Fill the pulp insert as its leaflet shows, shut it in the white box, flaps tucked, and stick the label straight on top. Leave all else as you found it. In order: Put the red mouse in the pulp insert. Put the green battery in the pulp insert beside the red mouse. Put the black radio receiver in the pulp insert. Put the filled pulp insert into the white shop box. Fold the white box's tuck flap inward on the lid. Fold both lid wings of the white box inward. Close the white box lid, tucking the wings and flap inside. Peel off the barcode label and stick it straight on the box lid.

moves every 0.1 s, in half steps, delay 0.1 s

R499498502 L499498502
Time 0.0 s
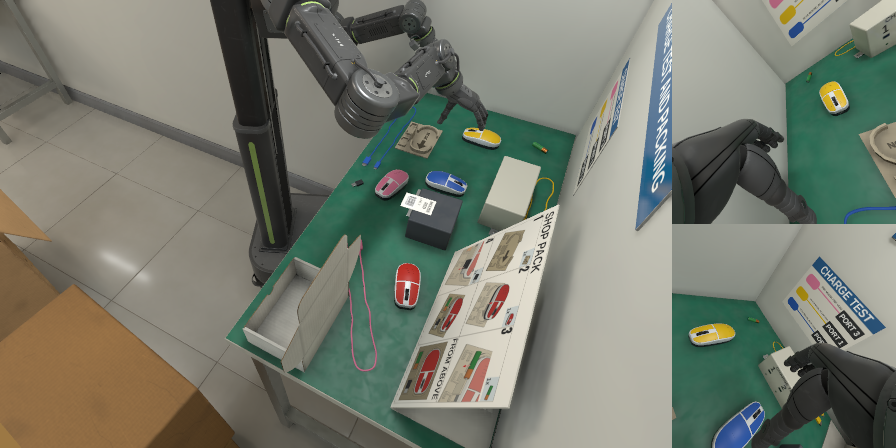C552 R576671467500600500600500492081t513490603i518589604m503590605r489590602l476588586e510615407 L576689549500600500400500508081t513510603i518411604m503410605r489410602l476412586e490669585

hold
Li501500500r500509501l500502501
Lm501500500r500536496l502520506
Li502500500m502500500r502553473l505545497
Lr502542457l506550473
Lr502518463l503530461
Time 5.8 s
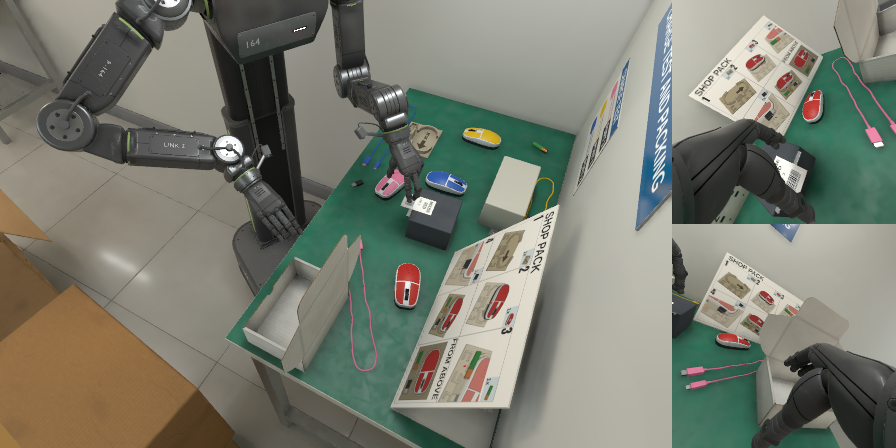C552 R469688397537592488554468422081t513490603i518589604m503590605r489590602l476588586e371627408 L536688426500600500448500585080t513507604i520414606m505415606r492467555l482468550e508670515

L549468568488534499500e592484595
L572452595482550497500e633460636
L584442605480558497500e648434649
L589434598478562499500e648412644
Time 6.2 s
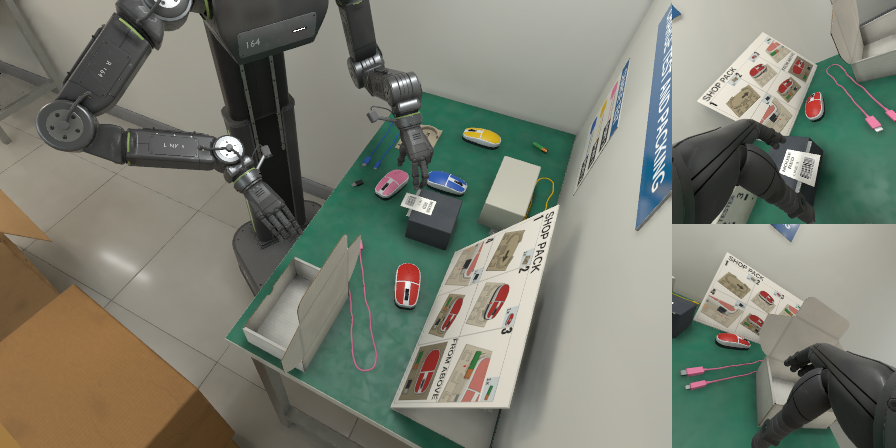C552 R469688396537592488554468422081t513490603i518589604m503590605r489590602l476588586e371627408 L544684435501600494463505593080t513507604i520414606m505415606r492467555l482468550e518668526

L593426586479566502500e636398623
L597418564479568502500e623394589
L601410542478566503500e612402550
L600406512478558506500e600420502
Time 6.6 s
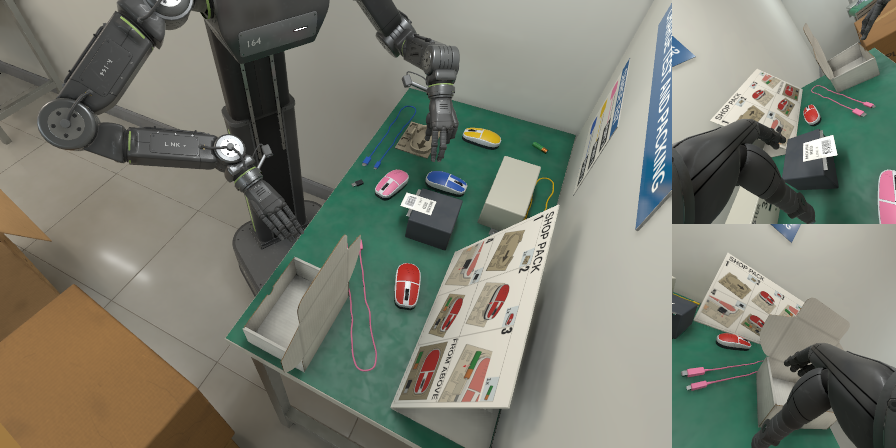C552 R469687397536592488554468422081t513490603i518589604m503590605r489590602l476588586e371627408 L558674448496599484497516599080t513507604i520414606m505415606r492467555l482468550e540654546

L597408482480548507500
L584418447484530511500
L565432419490510513500
L538454394497486515500
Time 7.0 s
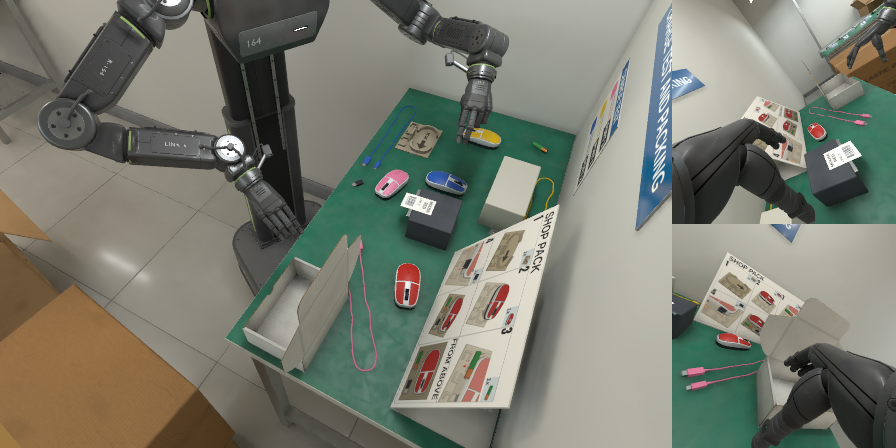C552 R470688397536592488554468422081t513490603i518589604m503590605r489590602l476588586e371627408 L573660444487596477520525595080t513507604i520414606m505415606r492467555l482468550e555644543

L516476380501466516500
L494500374505448514500
L477518376508436513500
L462534383509430512500e461546401
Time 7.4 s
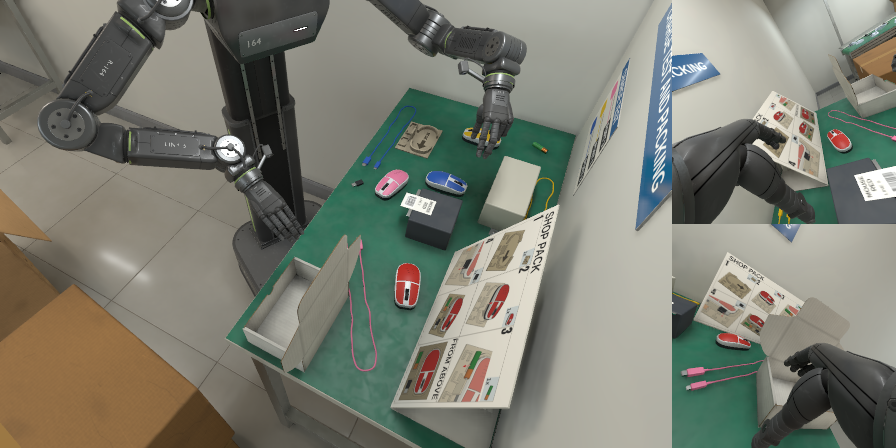C552 R470688397536592488554468422081t513490603i518589604m503590605r489590602l476588586e371627408 L576657426483596476502525597080t513507604i520414606m505415606r492467555l482468550e560644527

L455546390509426512500
L446554398509424512500
L440560403510424510500
L434568411508424509500
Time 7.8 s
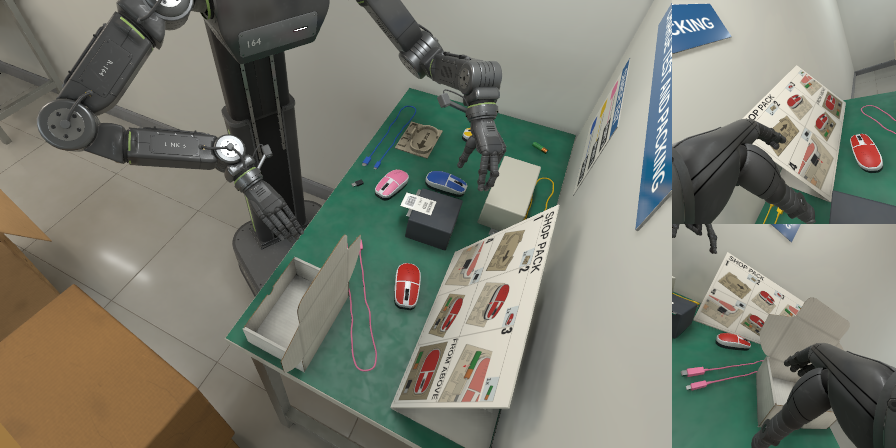C552 R469688397536592488554468422081t513490603i518589604m503590605r489590602l476588586e371627408 L570665409486596476464517592080t513507604i520414606m505415606r492467555l482468550e553651512

L430576416510424507500
L424584421511424508500e399530401
L419588425511424508500e418512405
L417592431510426507500e427498407
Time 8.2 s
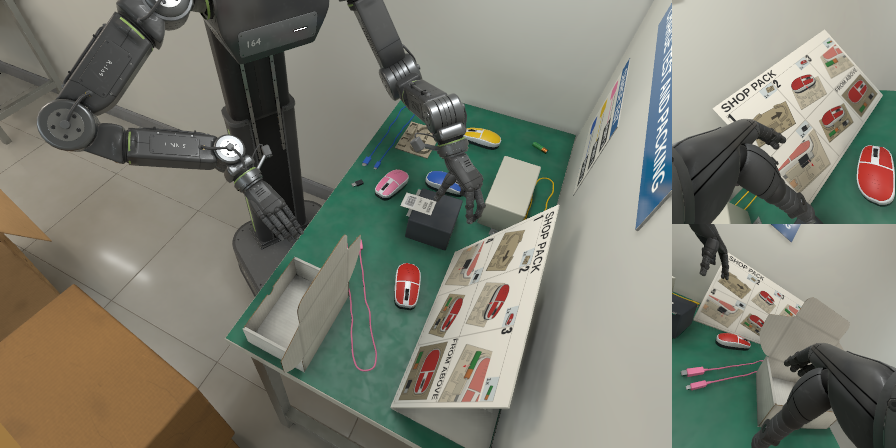C552 R469688397536592488554468422081t513490603i518589604m503590605r489590602l476588586e371627408 L560677396490597478430508571080t513507604i520414606m505415606r492467555l482468550e539657496

L416598435511428506500e420490403
L417600441509430504500e410480399
L416596448509436504500e422466397
L436570465506454502500e450466423
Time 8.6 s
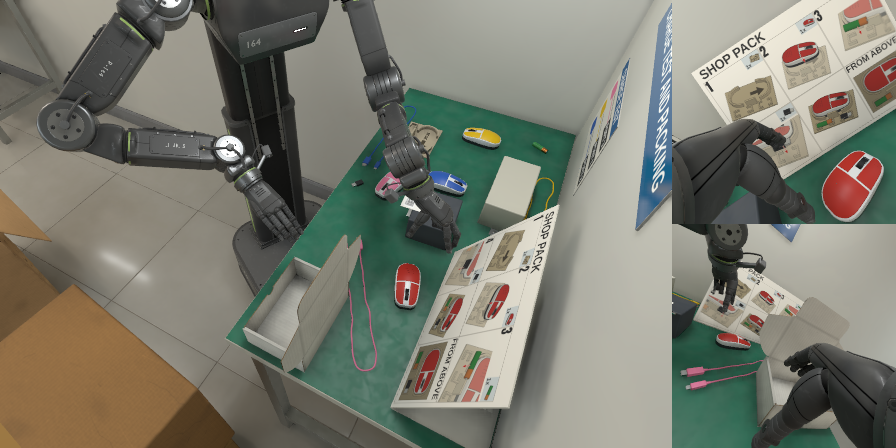C552 R469688397536592488554468422081t513490603i518589604m503590605r489590602l476588586e371627408 L547693386493598481408501540080t513507604i520414606m505415606r492467555l482468550e527657482

Le479474455
L486514495
hold
hold
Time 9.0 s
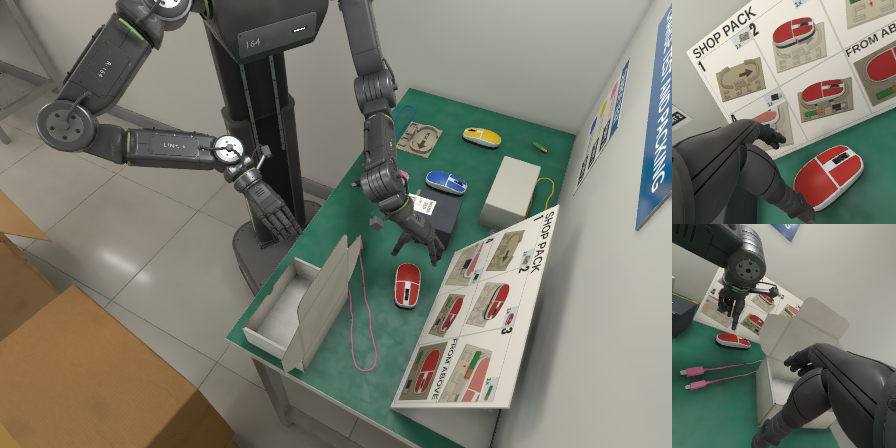C552 R469688396537592488554468422081t513490603i518589604m503590605r489590602l476588586e371627408 L541700382496598483403500525080t513507604i520414606m505415606r492467555l482468550e521653473

hold
hold
hold
hold
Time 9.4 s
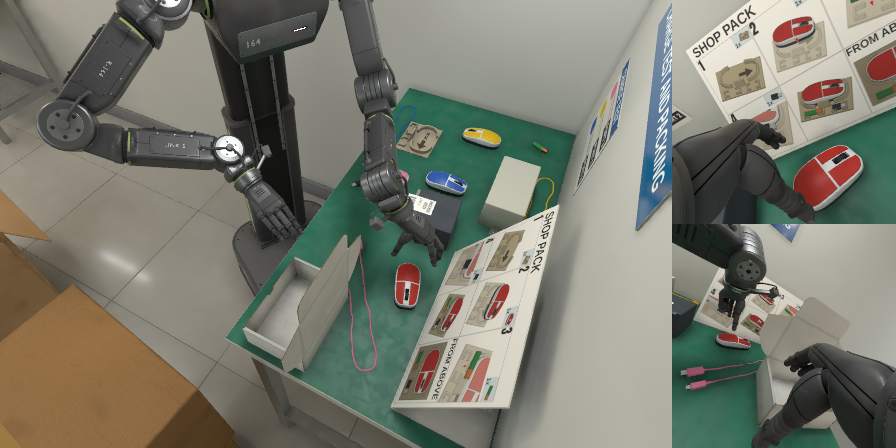C552 R469688396537592488554468422081t513490603i518589604m503590605r489590602l476588586e371627408 L541700382496598483403500525080t513507604i520414606m505415606r492467555l482468550e521652472

L499498504
hold
hold
L499498502
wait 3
L494518498500494500500e498490486
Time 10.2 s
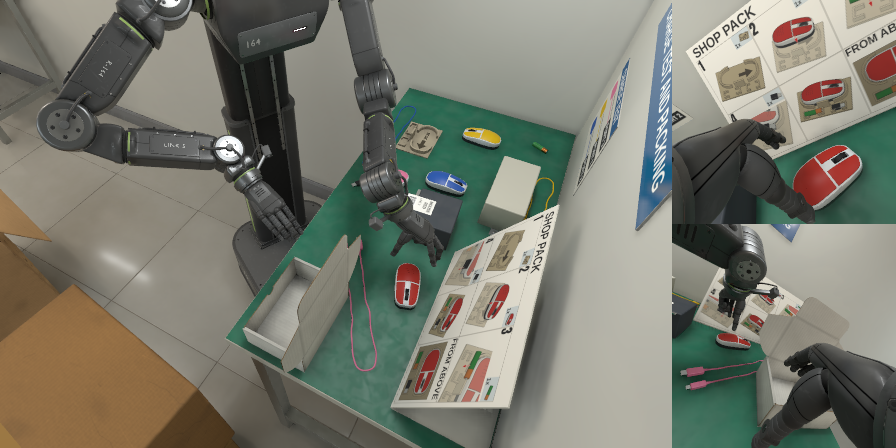C552 R469688397537592488554468422081t513490603i518589604m503590605r489590602l476588586e371627408 L541700382496598483403500525080t513507604i520414606m505415606r492467555l482468550e521652472

L489538494500488500500e493482472
L486550495500486500500e492476467
L488552496500488500500e492474467
L494546498e496476472
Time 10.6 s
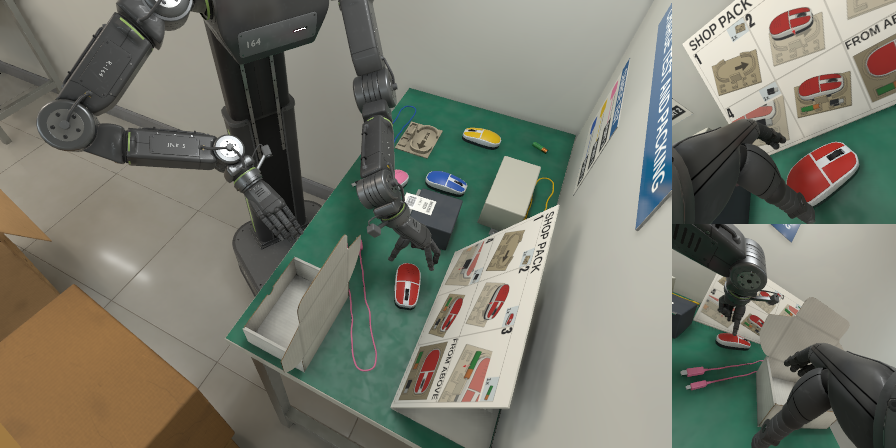C552 R469688397537592488554468422081t513490603i518589604m503590605r489590602l476588586e371627408 L539704381497598483402500521080t513507604i520414606m505415606r492467555l482468550e520650470

L499542502e495480476
L500538503e493482480
L502534504e491484481
L502524504e495486484
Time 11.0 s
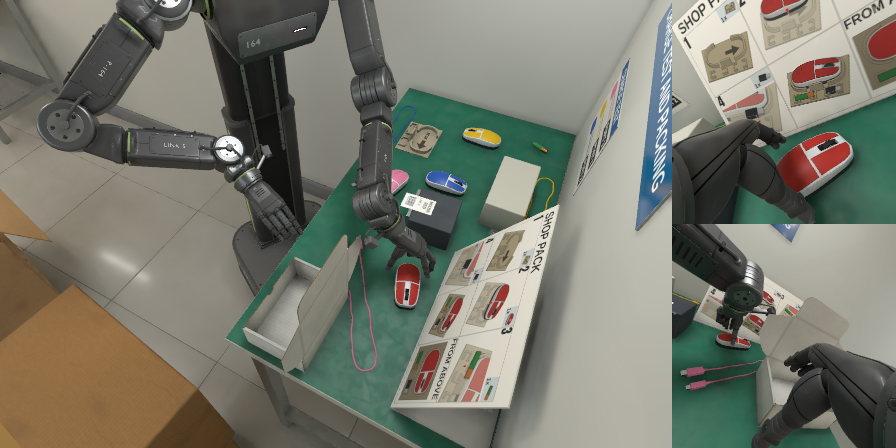C552 R469688397537592488554468422081t513490603i518589604m503590605r489590602l476588586e371627408 L538712380497598483402500518080t513507604i520414606m505415606r492467555l482468550e519647466

Le498490489
hold
hold
hold
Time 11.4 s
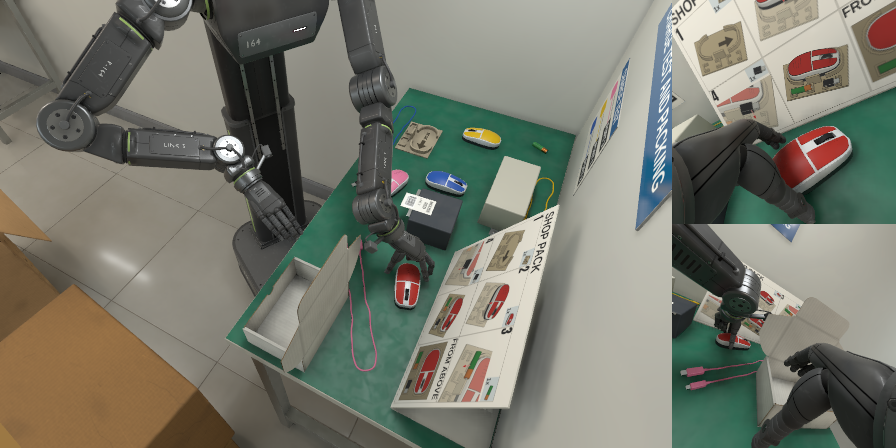C552 R469688396537592488554468422081t513490603i518589604m503590605r489590602l476588586e371627408 L538715380497598483402500518080t513507604i520414606m505415606r492467555l482468550e519646464

L500498503
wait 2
Lt500497500i500501500m500502500
Lt500495500i500503500m500504500
Lt500495500i500503500m500504500
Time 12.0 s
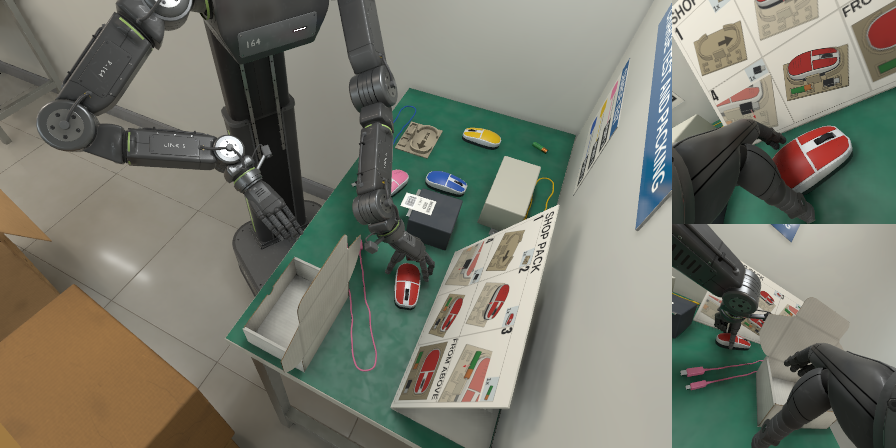C552 R469688397537592488554468422081t513490603i518589604m503590605r489590602l476588586e371627408 L539715380497598483402500518077t513505605i520416606m505416605r492467555l482468550e519646464

Lt500496500i500503500m500504500
Lt500496500i500504500m500504500
Lt500496500m500505500
Lt500496500i500503500m500505500
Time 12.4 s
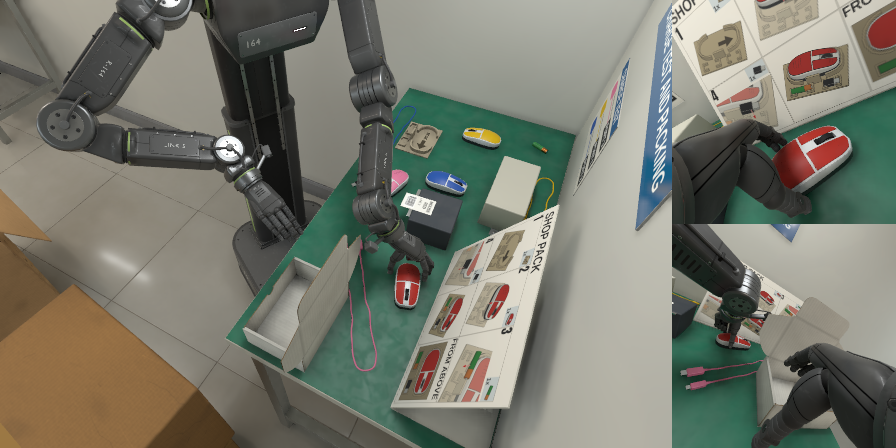C552 R469688397537592488554468422081t513490603i518589604m503590605r489590602l476588586e371627408 L539715380497598483402500518066t513499605i520421606m505421605r492467555l482468550e519646464

Lt500496500i500503500m500505500
Lt500496500i500503500m500505500
Lt500496500i500503500m500505500
Lt500496500i500503500m500505500
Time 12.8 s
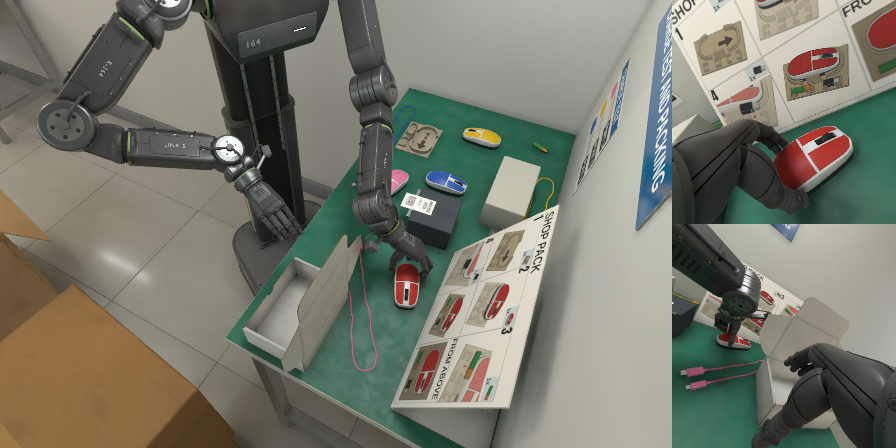C552 R469688397537592488554468422081t513490603i518589604m503590605r489590602l476588586e371627408 L539715380497598483402500518056t513495605i520424606m505427606r492467555l482468550e519646464

Lt500501500i500503500m500500499
Li500503500m500499500
Lt500499500i500498500m500501500
Lt500484499i500504500m500508499r500499499l500499499
Lt501471495i499512499m500514497r500500498l500500498
Lt502463491i499518498m500519495r500500497
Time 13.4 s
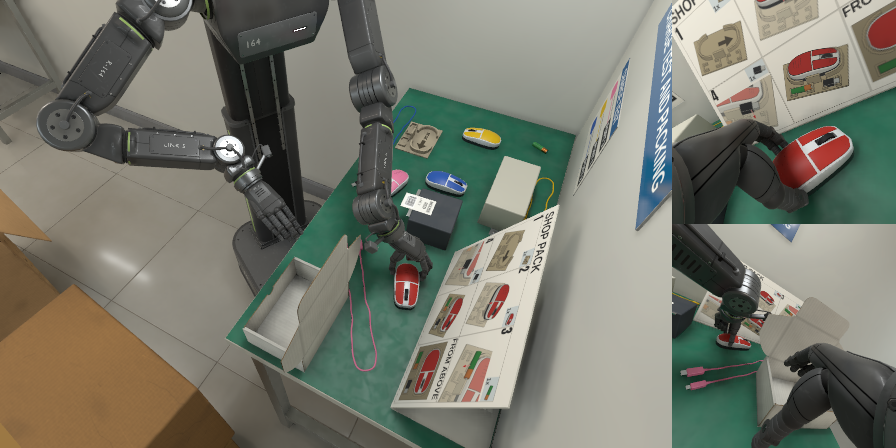C552 R469688397537592488554468422081t513490603i518589604m503590605r489590602l476588586e371627408 L539715380497598483402500518053t513493605i520426606m505428605r492466555l482467549e519646464

Ll501500498
Lt503464491i499519498m500521495r500500498l501500498
Lt503464490r500500498
Lr500500498l500500498
hold
Lr500500498l500500498
L500494503
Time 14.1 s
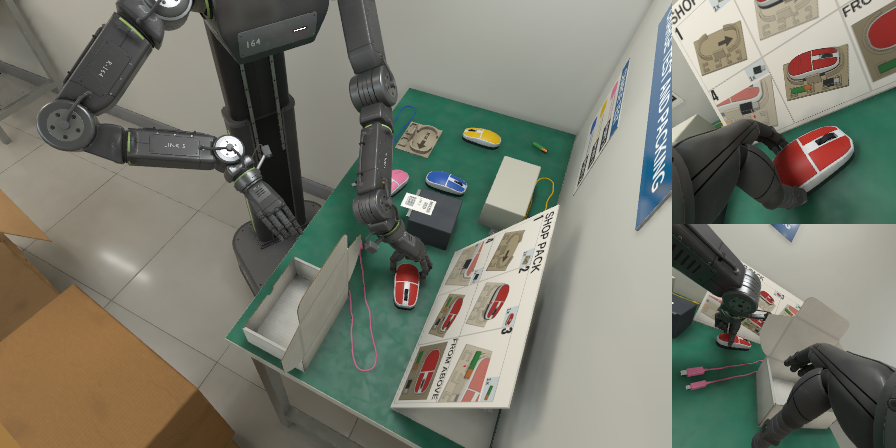C552 R469688397537592488554468422081t513490603i518589604m503590605r489590602l476588586e371627408 L539715380497598483402500518051t513492605i520427606m506429605r492467550l482467545e519646464

L502468504e524500508
L502440507t504464490r500499499l500499499e543504516
L508416513
L512408521500502500500e544518538
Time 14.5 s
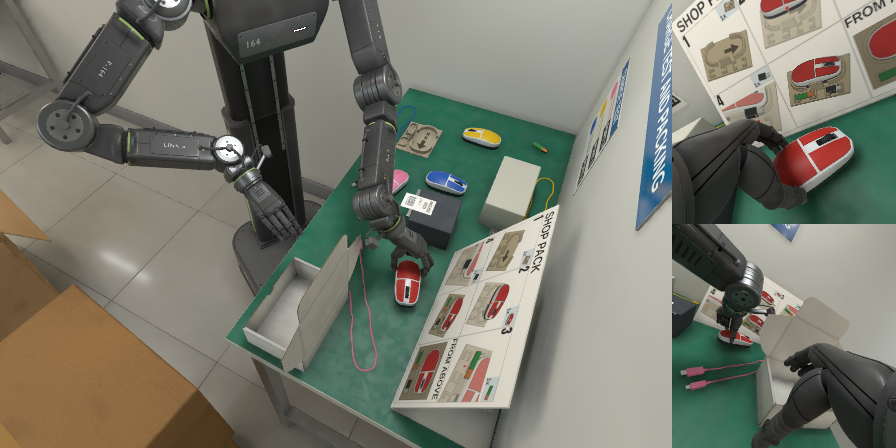C552 R469688396537592488554468422081t513490603i518589604m503590605r489590602l476588586e371627408 L539710380497598483402501517051t513492605i520427606m506429605r492466549l482467544e522646466

L523410532498506499500e496546552
L540418544m499521495r500499499l500499499e453564560
L560426564498506496500e430570565
L579432585499506494500e430564568
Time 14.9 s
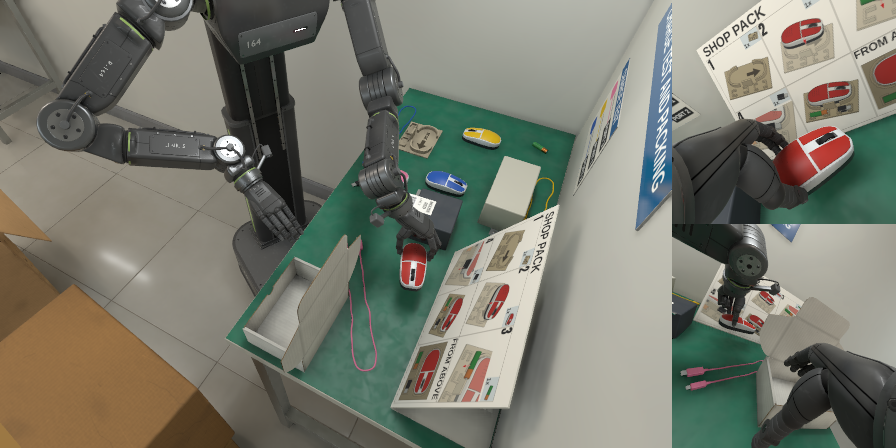C552 R469688397537592488554468422081t513490603i518589604m503590605r489590602l476588586e371627408 L542696384496598482402500521051t514492605i520427606m506429605r492466548l482466543e524652473

L590438604499506494500e445554571
L596442616499508494500r499499499e462546571
L594450622499508492500e478540573
L591458627499510492500e493534577
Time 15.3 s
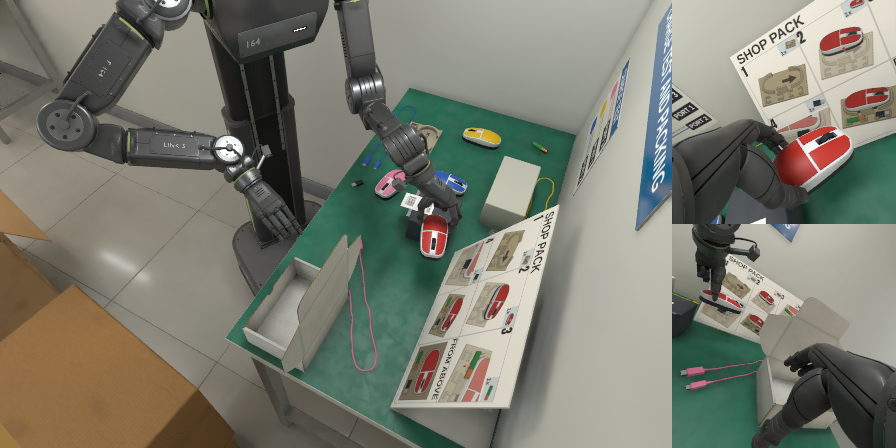C552 R469688397537592488554468422081t513490603i518589604m503590605r489590602l476588586e371627408 L555686399497598481403502525051t514492605i520427606m506429605r491465547l482465543e515661484

L584468629500510493500e505530584
L580476634499510494500
L573486636501510496500
L568494640500510497500
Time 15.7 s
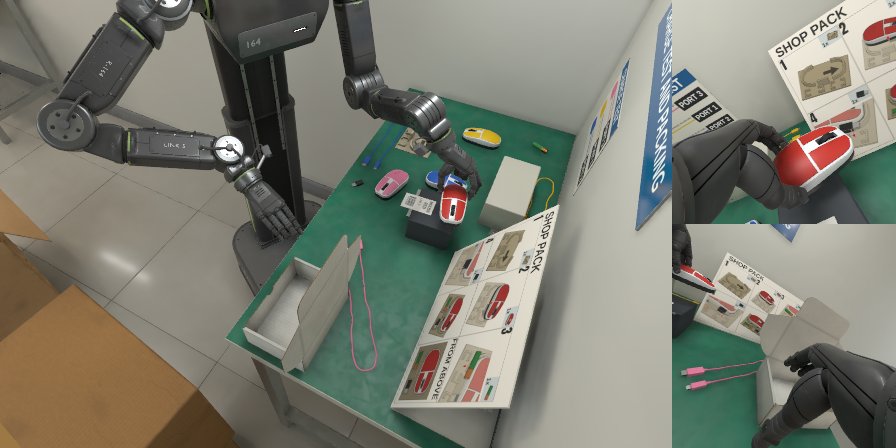C552 R469688397537592488554468422081t513490603i518589604m503590605r489590602l476588586e371627408 L568682418499598480405505530051t514492605i520427606m506429605r491464547l482465542e515666497

L560504641500510497500
L553512644500510497500
L545518645501510498500
L534524647501510498500
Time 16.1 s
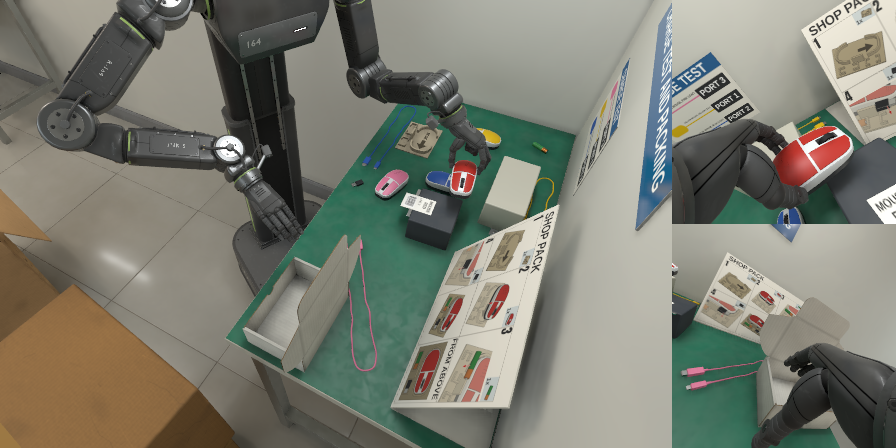C552 R469688397537592488554468422081t513490603i518589604m503590605r489590602l476588586e371627408 L577683440499598480407507536051t514492605i520427606m506429605r491464547l482465542e518669515

L525530648502508501500
L516534646502508501500
L508536648503506502500
L499540646503506502500
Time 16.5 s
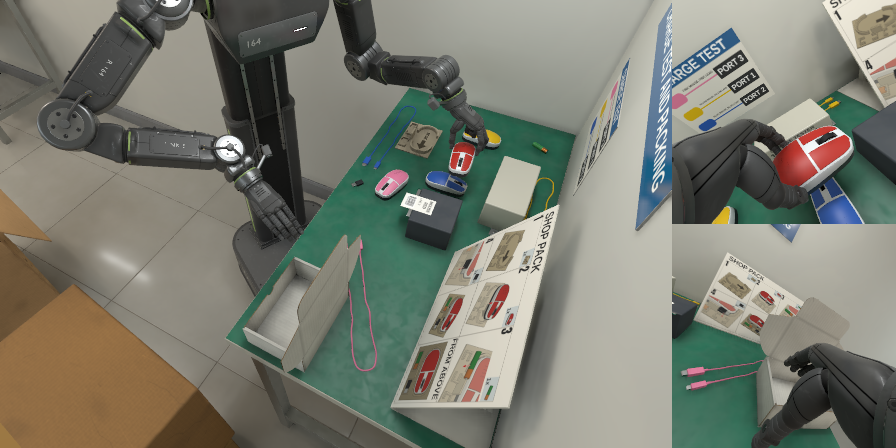C552 R469688397537592488554468422081t513490603i518589604m503590605r489590602l476588586e371627408 L581687462498598480409506540051t514492605i520427606m505429605r491464547l482465542e517667535

L489540646503506502500
L479542643502506504500
L469540643502504504500
L460538642504504505500
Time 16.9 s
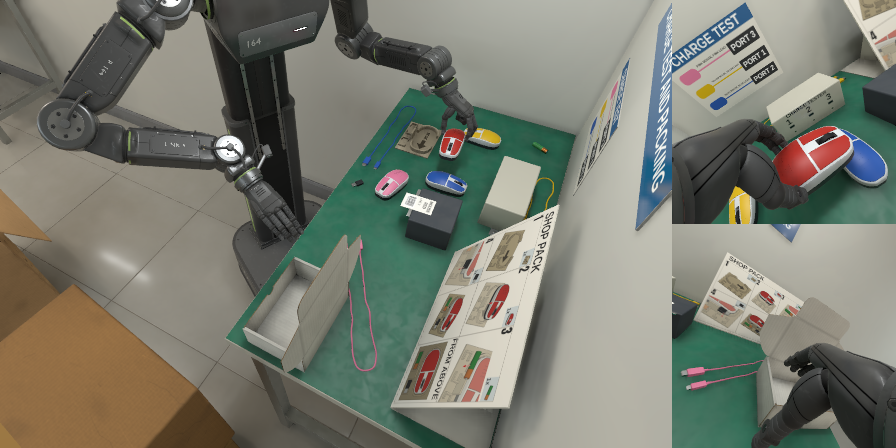C552 R469688397536592488554468422081t513490603i518589604m503590605r489590602l476588586e371627408 L580694485496598482410504543051t514492605i520427606m505429605r491464547l482465542e510661555

L452536639
L445534636504504505500
L446528617t501464490r500499500
L462518579
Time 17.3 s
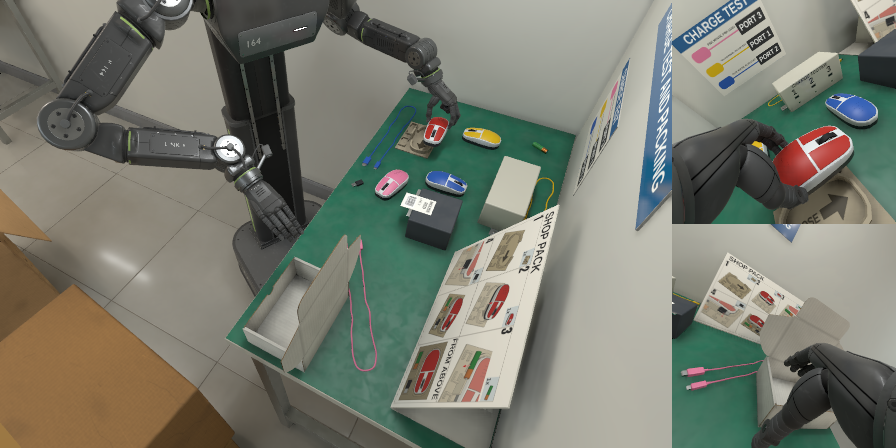C552 R469688397537592488554468422081t513490603i518589604m503590605r489590602l476588586e371627408 L572700506493598483411501545051t514492605i520427606m505429605r491464547l482465542e499650570

hold
L493504517502500501500
hold
hold
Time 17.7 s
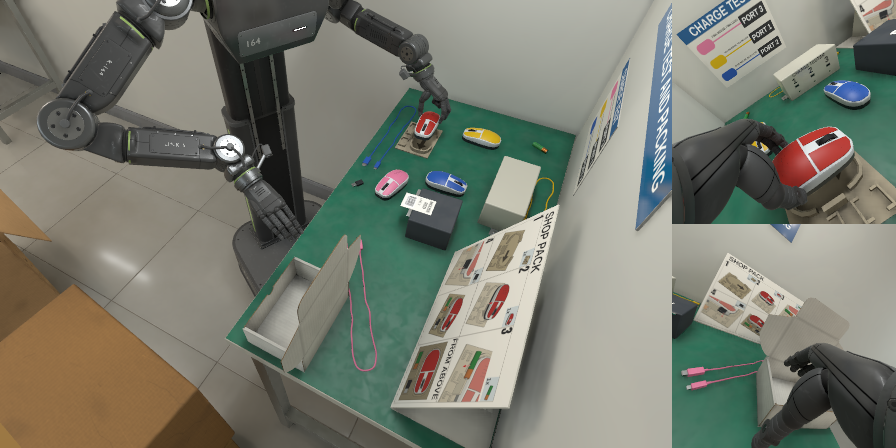C552 R469687397537592488554468422081t513490603i518589604m503590605r489590602l476588586e371627408 L569702513492598484411500546051t513492605i520428606m506429605r491464547l482465542e494643576

hold
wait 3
L500500497
hold
Lt504463490
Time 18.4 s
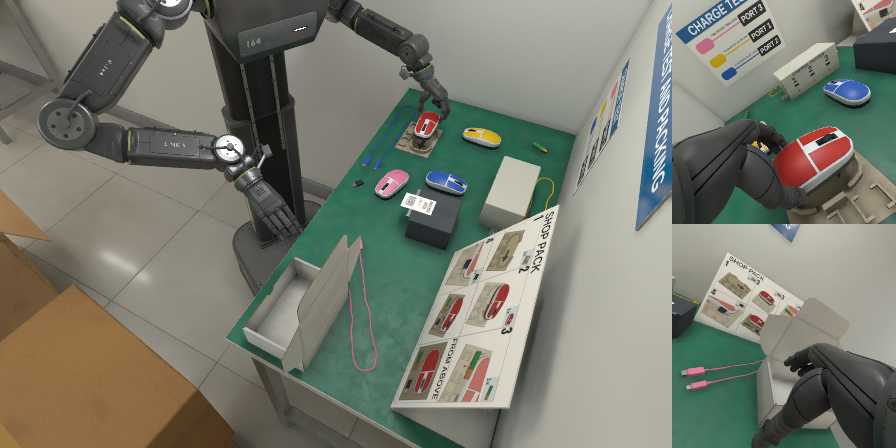C552 R469688397536592488554468422081t513490603i518589604m503590605r489590602l476588586e371627408 L569702513492598484411500546051t513492605i520428606m506429605r491464547l482465542e494643576

hold
hold
L500514503497502500500
L501530506495504504500
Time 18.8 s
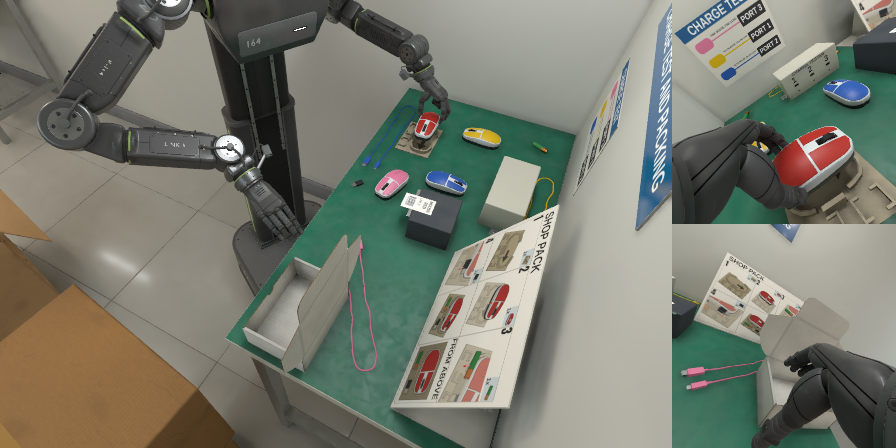C552 R469688397536592488554468422081t513490603i518589604m503590605r489590602l476588586e371627408 L569702513492598484411500546051t514492605i520428606m505429605r491464547l482465542e494644576

L501542506
L501544506496502502500
L500532503
hold
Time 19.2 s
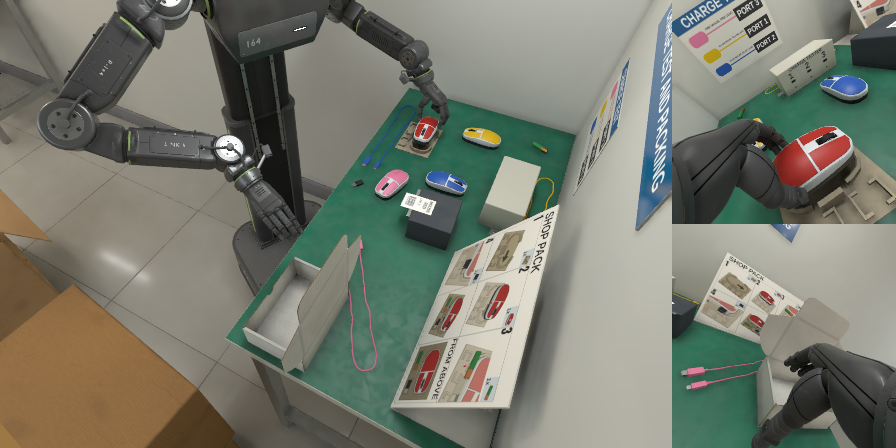C552 R469688397536592488554468422081t513490603i518589604m503590605r489590602l476588586e371627408 L569707514490598483412500547051t514492605i520428606m505429605r491464547l482465542e496644576

hold
hold
hold
L500504503
L499508504503500500500
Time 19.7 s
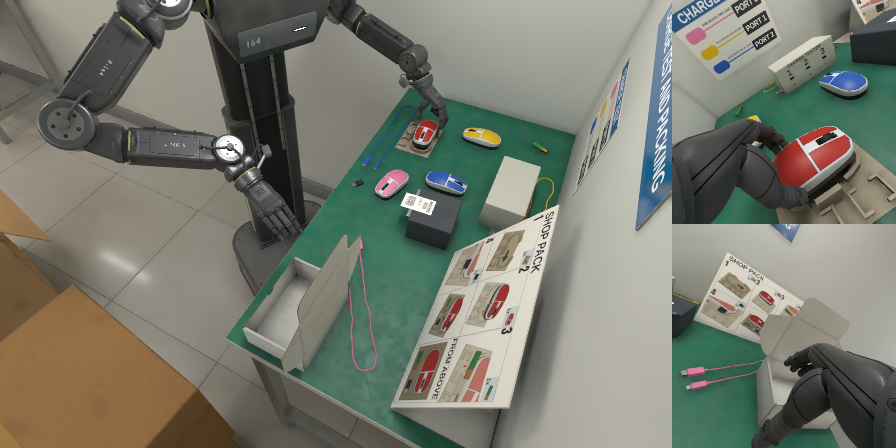C552 R469688397536592488554468422081t513490603i518589604m503590605r489590602l476588586e371627408 L569709514490598482412500547051t514492605i520428606m505429605r491464547l482465542e496644576

L499516504
L499520502
L499522502
L499520502
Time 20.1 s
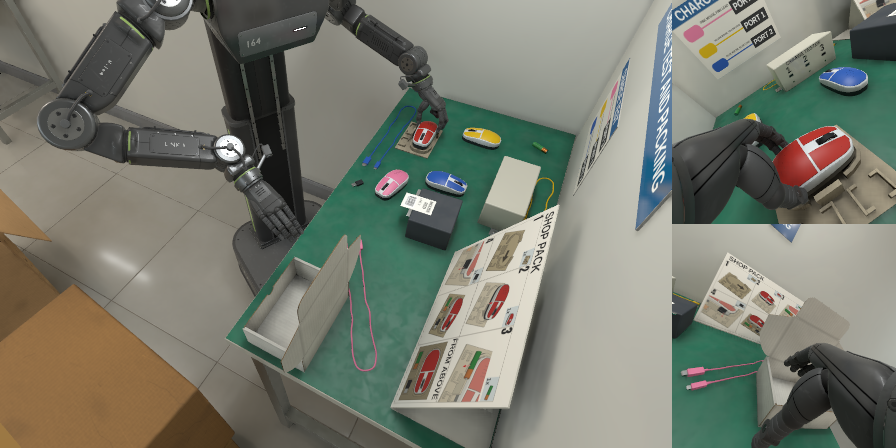C552 R469688397536592488554468422081t513490603i518589604m503590605r489590602l476588586e371627408 L569711514490598483412500547051t514492605i520428606m505429605r491464547l482465542e496645575

L499514502
hold
L500502500
hold
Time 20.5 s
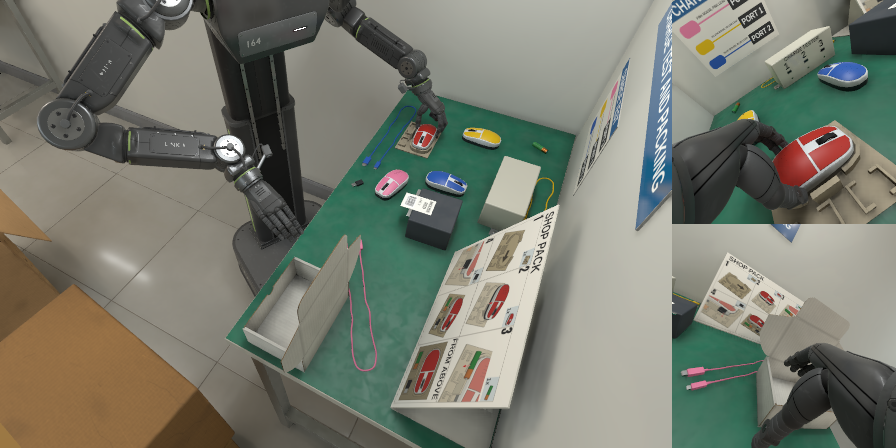C552 R469688397536592488554468422081t513490603i518589604m503590605r489590602l476588586e371627408 L569714514490598483412500547051t514492605i520428606m505429605r491464547l482465542e497646574

hold
Lt501481497i499509499m500511498
Lt500499500i500500501m500501500
Lt500501500i500499500m500499500
Lt500501500i500498500m500498500
Lt500501500i500498500m500498500
Lt500501500i500497500m500497500
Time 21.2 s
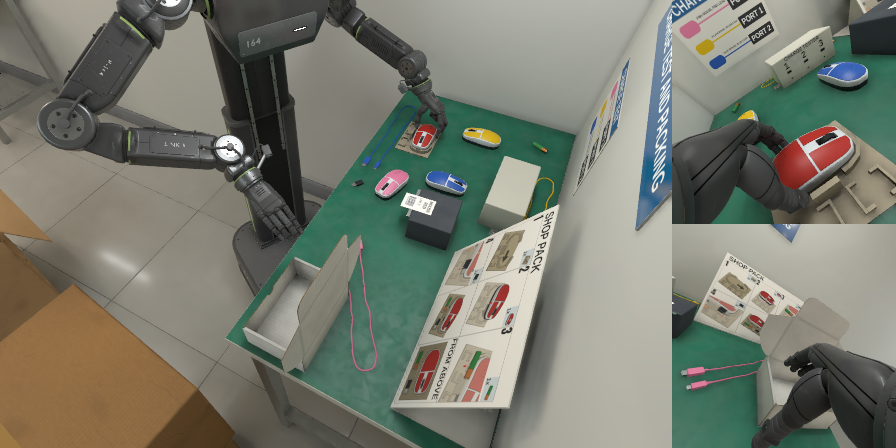C552 R469688397536592488554468422081t513490603i518589604m503590605r489590602l476588586e371627408 L569714514490598483412500547056t514495604i520425606m506427605r491464547l482465542e497646574

Lt500507500i500494500m500494500r500502502l500500502
Lt499505500i500496500m500495500r500501502l500501503
Lt499502500i500499500m500499500r500502505l501502505
Li500502500r500500504l500501502
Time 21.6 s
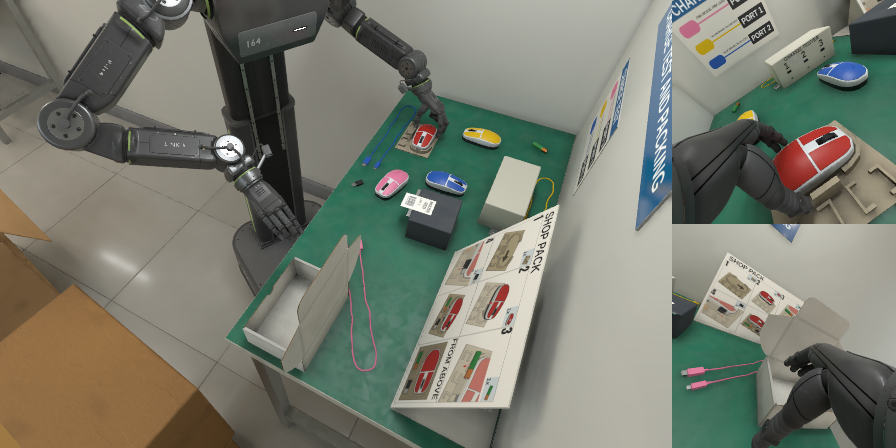C552 R469688397536592488554468422081t513490603i518589604m503590605r489590602l476588586e371627408 L569714514490598483412499547067t513500605i520420606m506422605r491465549l482466545e497646574

Lt500499500i500503500r500500502l500500501
Lt500499500r500500502l500500501
L499496502
L499492502
L499480502r500500502l501500501
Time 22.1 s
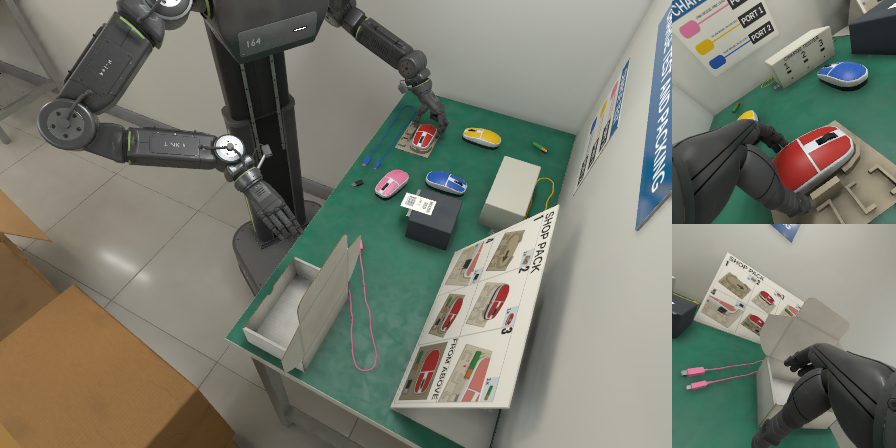C552 R469688397536592488554468422081t513490603i518589604m503590605r489590602l476588586e371627408 L569714514490598483412499547064t513499605i520423606m506423605r491466553l482467548e497646574

L500466500l501500501
L500444500l500500501
L499420502l500500502
L499420502
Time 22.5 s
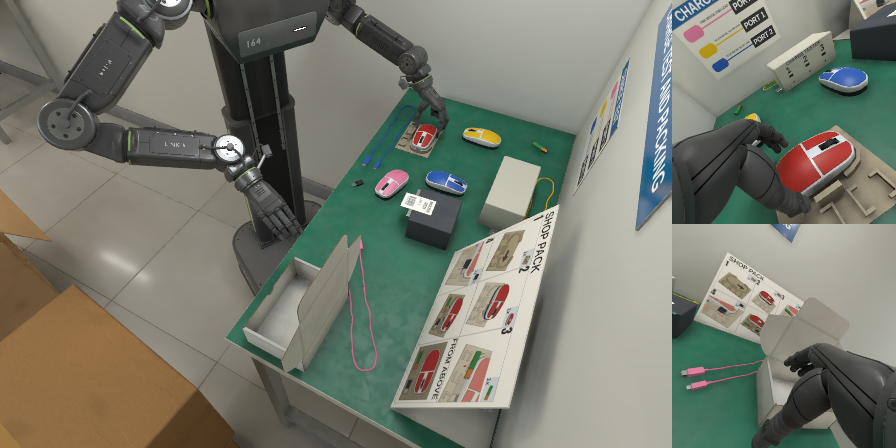C552 R469688397536592488554468422081t513490603i518589604m503590605r489590602l476588586e371627408 L569710514490598483412499547063t513499605i520423606m506423605r491466555l482467549e496644575

L499442502
hold
L500488500
hold
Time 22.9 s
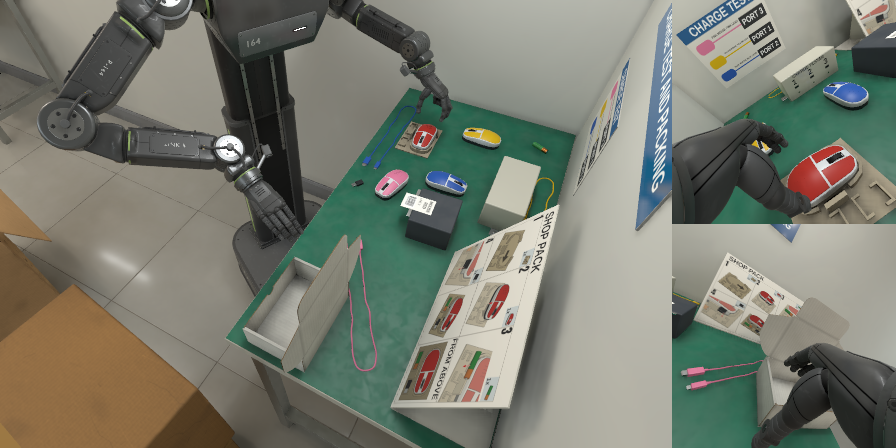C552 R469688397537592488554468422081t513490603i518589604m503590605r489590602l476588586e371627408 L569700514491598483412500547063t513499605i520423606m506423605r491466555l482467550e496641578

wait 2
Li500499500m500501500
Lt500502500i498496500m499511497
Lt500507500i496492499m498530485
Lt500510499i494490498m499535469
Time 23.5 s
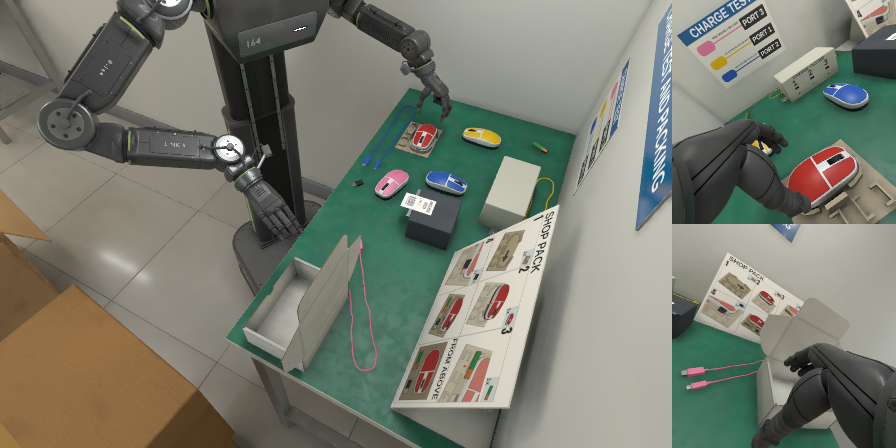C552 R469688397536592488554468422081t513490603i518589604m503590605r489590602l476588586e371627408 L569699514490598483412500547063t513499605i520422606m505426605r491466555l482467550e496641578

Lt500509498i495492498m501525463
Lt500505499
hold
Lm500501496
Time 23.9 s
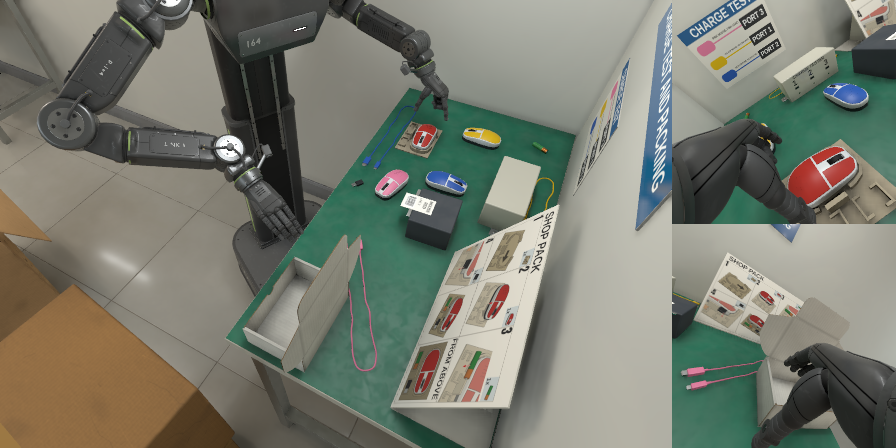C552 R469688397536592488554468422081t513490603i518589604m503590605r489590602l476588586e371627408 L569699514490598483412500547061t513510603i513411604m505462566r491466555l482467550e496641578

hold
hold
L500498500t500495502i499511502
L500496500t500489502i499517502
Lt500488501i500515501
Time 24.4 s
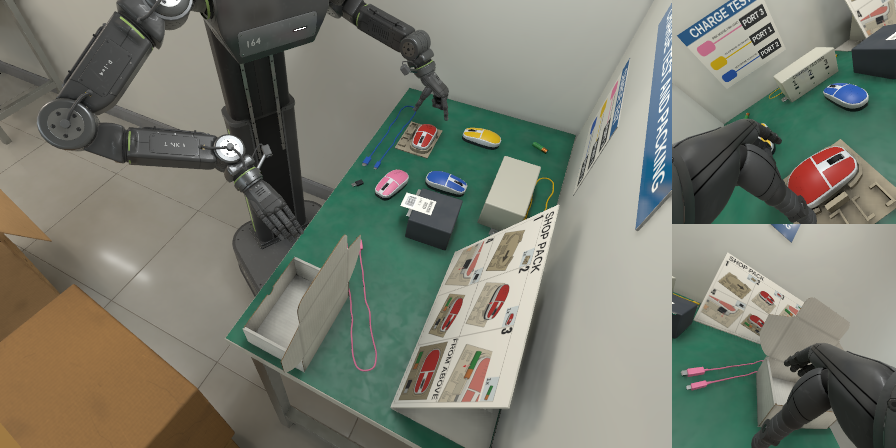C552 R469688397536592488554468422081t513490603i518589604m503590605r489590602l476588586e371627408 L569699514490598483412499547059t513510604i513414604m505463562r491466555l482467550e496641578

Lt500491500i500511500
L499498502t500494499i500511500
Lt500494499i500511500
Lt500491500i500505500
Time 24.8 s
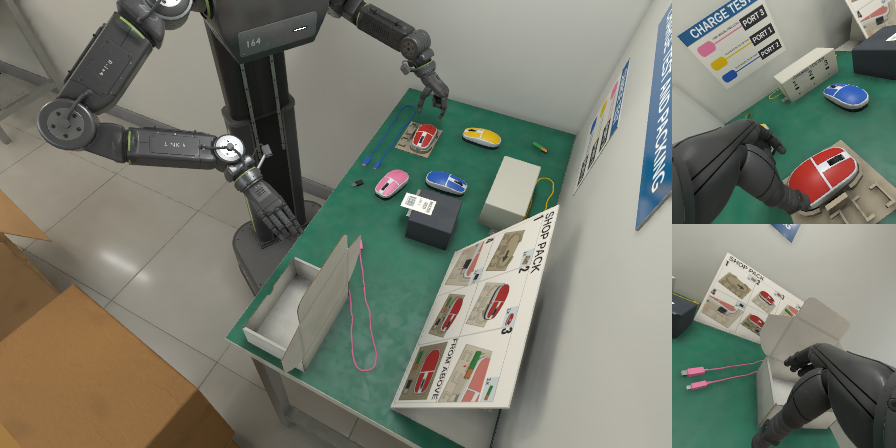C552 R469688397536592488554468422081t513490603i518589604m503590605r489590602l476588586e371627408 L569699514490598483412499547036t513497605i512432606m505463562r491466555l482467550e496641578

Lt500490500i500504500
Lt500490500
Lt500501499i500504499
Lt500491498i501513497m500500499r500500499l500500499 B500500499
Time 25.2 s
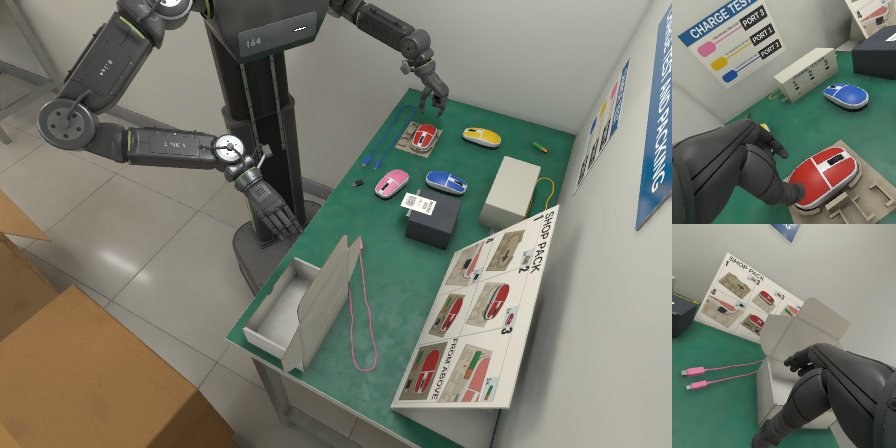C552 R469688397536592488554468422081t513490603i518589604m503590605r489590602l476588586e371627408 L569699514490598483412500547022t513486605i513439606m505464562r491466555l482467550e496641578

Lt500497500i500501500m500500501r500501500l501500500 B502501493
Lt500492499i500505499m501500500l501500500 B507505478
Lt500500501i500494501m500500501r500500501 B513509460
Li500496501 B517512446
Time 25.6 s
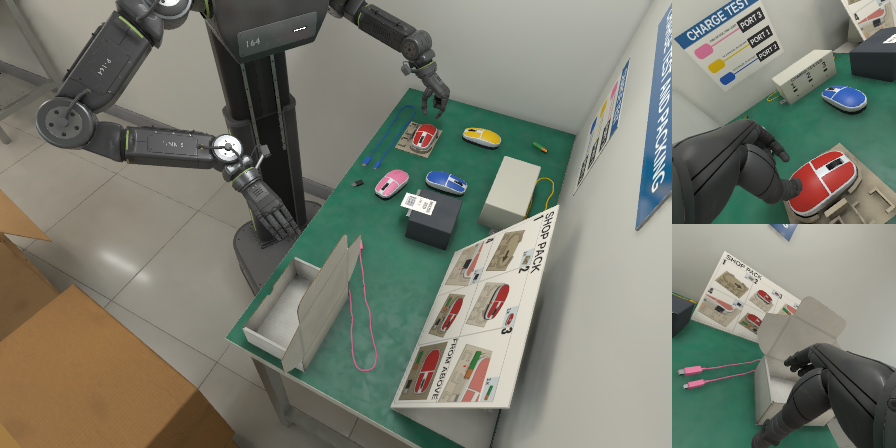C552 R467687396536592487552468421081t513490603i518589604m503590605r489590602l476588586e370627409 L570698511490598483413500550014t513480604i513445605m505464562r492466555l482467550e499641577

B520513440
B520513441
B517512449
B511508463
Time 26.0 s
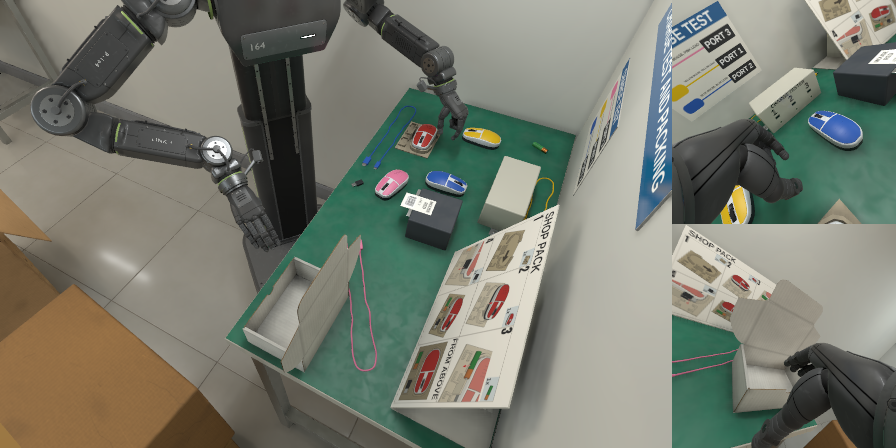C552 R458688390533592481538468413081t513490603i518589604m503590605r489590602l476588586e363627420 L578699486487598485423499563016t513481605i513441606m505464563r492466556l482467550e519641563

B505504482
hold
hold
hold
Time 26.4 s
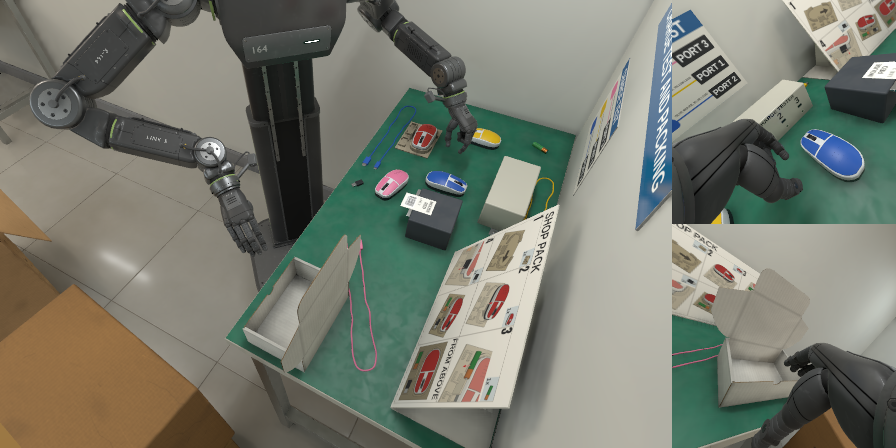C552 R453688388532592479532468411081t513490603i518589604m503590605r489590602l476588586e361627424 L580699475486598487427499569017t513481605i513441606m505464563r492466556l482467550e526640556

hold
hold
L537492515500478500500
L570486529498454499500
